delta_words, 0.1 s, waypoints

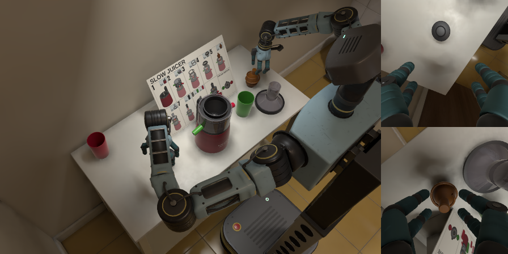R 334 1209 1095, 0 100 0, 17 0 -99, 45, tips 19 -31 131, 19 30 131, -19 31 131, -19 -30 131. L -100 1105 577, 0 100 0, 92 0 -39, 97, tips 18 57 131, 19 -56 131, -19 -56 131, -19 56 131. Base. Camera 1337, 1 85 53, 100 -1 0

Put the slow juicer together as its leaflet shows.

R right 1 down 15 tipaway 0 close 1t500500500i500500500m500500499r500500500 L away 1 tipaway 0 close 1t500500500i500500500m500499500r500500500 B500500500
